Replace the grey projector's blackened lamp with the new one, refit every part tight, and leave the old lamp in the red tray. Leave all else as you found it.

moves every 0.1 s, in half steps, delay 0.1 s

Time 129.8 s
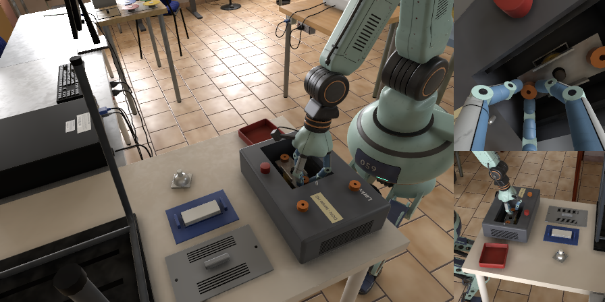C540 R539646390487598484561520576021t500481647i515509646m483509646e595516422

R496500501500396500500t500506497i494495496m509497496
R496500501500386500500t500508497i493494496m510496496
R496500499500384500500t500509496i492493495m512496495
R496500499500384500500i491492495m513495494
R494500498500386500500t500510495i489491494m514494493
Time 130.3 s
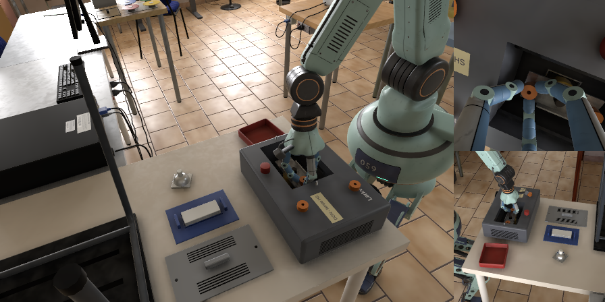C540 R539646390506598481472520594019t500482646i514509646m484509646e588518421

R495500496500388500500
R497500497500392500500i489492494
R497500497500406500500m514495493
R499500496500428500500
R499500497500454500500
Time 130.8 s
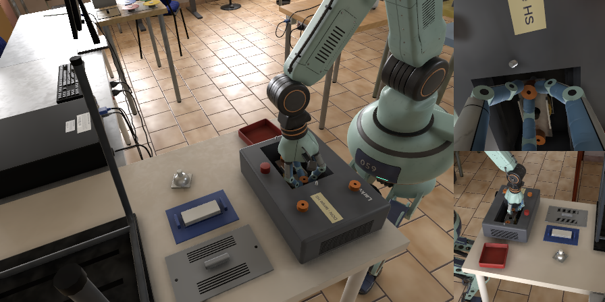C540 R538646390520598495406521526019t500482646i514509645m485508646e582522417

R499500497500480500500
Rt500509497i492493496m512496495
Rt500510496i490492495m513496494
Ri490492494m514495493
R500500500500504500500t500506497i494496497m508497497
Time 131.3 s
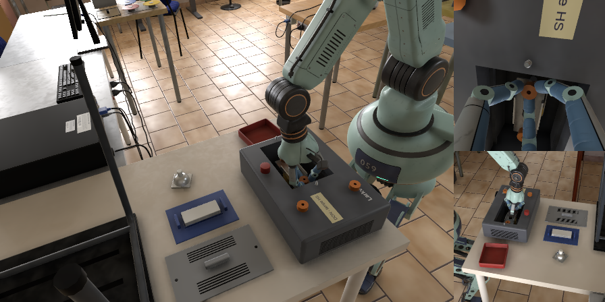C540 R538646390521598500402521506019t500482646i515509646m485509646e581523415

R500500500500510500500t500501500i499500500m501500500
R500500500499526502500t500498500i502501500m498501500
R500498500499550502500t500496500i503502500m497501500
R501494503500576500500
R501492503500600500500
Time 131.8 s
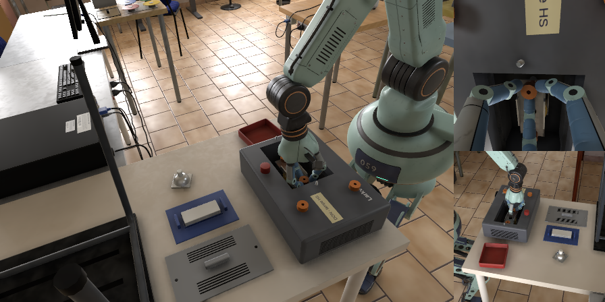C540 R538646390520598495406520526023t500479647i516510646m483510646e582522417

R503492503500612500500m499501500
R503496503500614500500i501501500m499501500
R503498503500614500500i502501500
R504500501500616500500
R504502499499614502500t500499500i501500501
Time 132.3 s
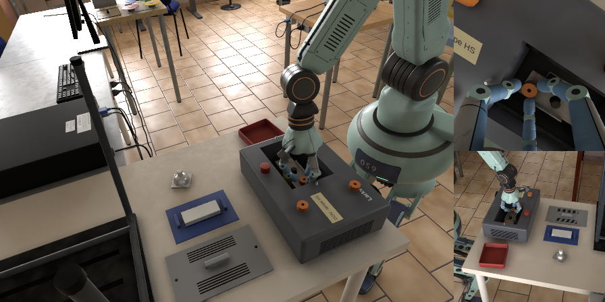C540 R539645390506598481474520594028t500478647i519511646m481511646e590518421

R504506499499610502500m499501501
R504508499500598500500t500505500i497498500m503498500
R503506499500576500500t500505500i496497500
R501504498500550500500t500505500i496497500m504497500
R503502499500524500500t500505500i496498500m504498500
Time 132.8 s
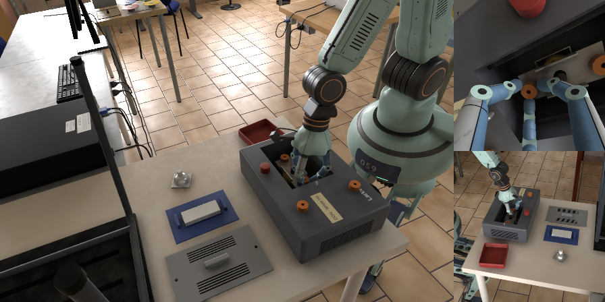C540 R539646390487598485562520576024t500481647i518510646m482510646e596516422

R500502500500506500500t500500499i495498500m499500500
R499500502500492500500t500504498i496498498m504498498
R499500502500472500500t500508496i491495495m509495495
R497502501500444500500t500509496i491494494m511494494
R497500501501418498500m509495496
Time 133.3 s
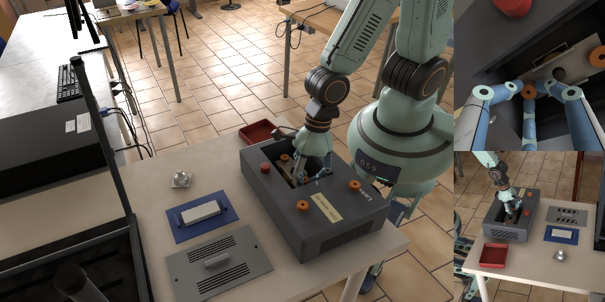C540 R539646390486598485562521576020t500481647i515509647m484509646e596516422

R497500501501398498500m509495496
R496500499500386500500t500510496i491493495m510494495
R496500499500384500500t500511495i490492494m512493494
R496500499500384500500i489491494
R497500497500384500500
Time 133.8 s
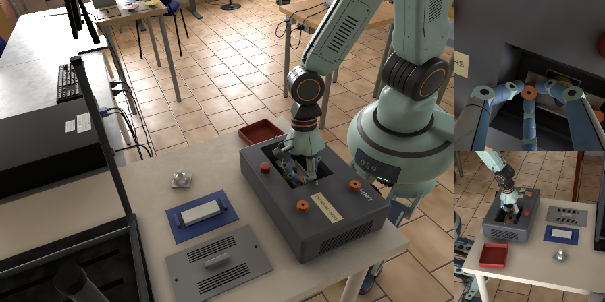C540 R539646390505598481475520595019t500482646i514509646m485509646e589518421

R497500497500386500500
R499500497498392499500
R499500497498406499500
R499500497500428500500
R501500498500454500500t500507497i494494496m507495496
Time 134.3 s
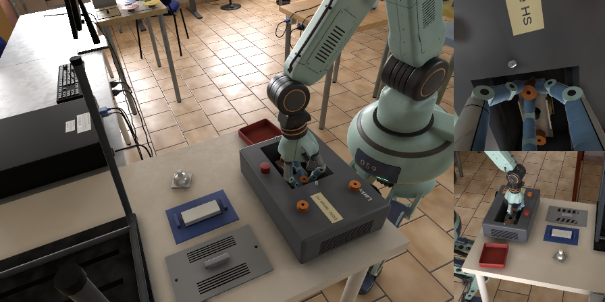C540 R538646390520598495406521527019t500482646i514509646m485509646e582522417

R500500500500484500500t500501500i499499500m501499500
R500500500500516500500t500498500i501501500m499501500
R499498502500548500500t500496500i503502500m497502500
R501496503500576500500
R503492503500598500500
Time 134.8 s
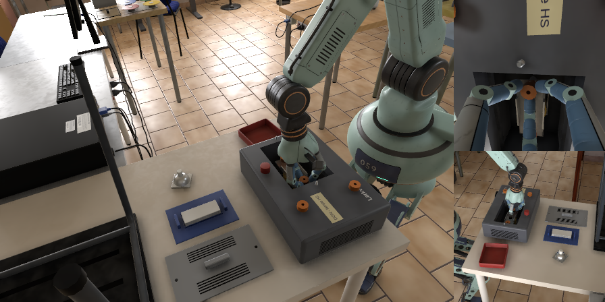C540 R538646390520598495405521524023t500479647i516510646m483510646e582522416

R503492503500610500500i502501500
R503494503500614500500i502501500m499500500
R504496501500616500500t500499500
R504500501499616502500i502500500
R504504501499614502500
